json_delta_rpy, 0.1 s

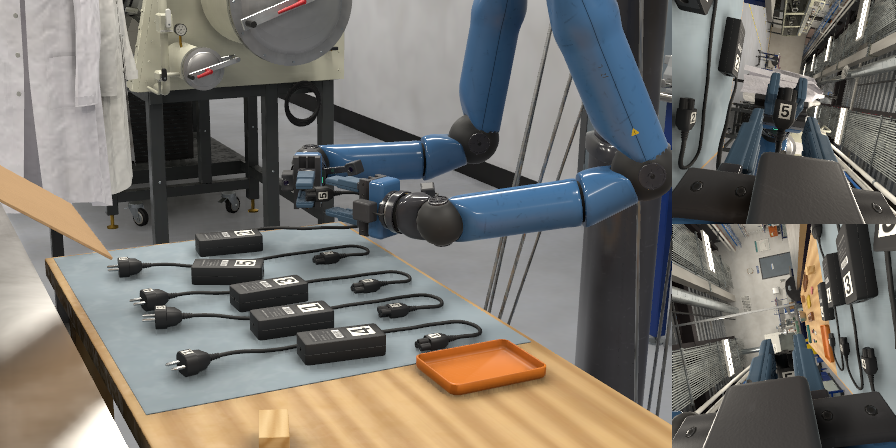R 437 48 996, 1 100 0, 0 0 -100, 22. L 383 65 996, 74 -67 0, 0 0 100, 44. Base. Camera 364 1771 1445, 1 -96 -28, -100 -1 0

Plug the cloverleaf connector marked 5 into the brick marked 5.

{"right": {"position": {"x": -0.3, "y": 0.2, "z": 0.3}, "grip": 0.00}, "left": {"position": {"x": 4.5, "y": -3.5, "z": -0.1}, "rotation": {"roll": 0.0, "pitch": 0.0, "yaw": -0.3}}}
